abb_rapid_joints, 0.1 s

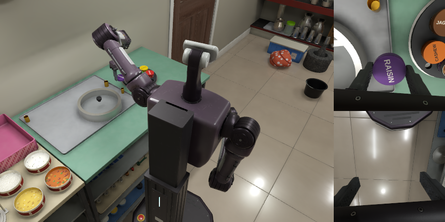R joints -10 -5 -16 118 -22 -111 35, 364 -89 731, 0 0 -100, 0 100 0, 110. L joints -6 132 -31 94 -49 39 -8, 347 605 921, 0 0 -100, 96 -29 0, 58. Torso joints 634. Base. Camera -676 -295 1851, 65 36 -67, 51 -86 3
T_ROB_R: MoveAbsJ [-10.0,-5.1,-16.2,118.0,-21.6,-111.1,35.5], vmax, fine, tool0;
T_ROB_R: g_MoveTo 110.0;
T_ROB_L: MoveAbsJ [-5.8,131.7,-31.2,93.7,-48.7,38.9,-8.2], vmax, fine, tool0;
T_ROB_L: g_MoveTo 58.2;
Set_torso [633.7];
Set_base [0.0,0.0,0.0];

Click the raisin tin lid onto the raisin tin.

T_ROB_L: MoveAbsJ [-15.5,131.9,-20.1,90.0,-49.4,39.9,-5.1], vmax, fine, tool0;
T_ROB_L: g_MoveTo 48.0;
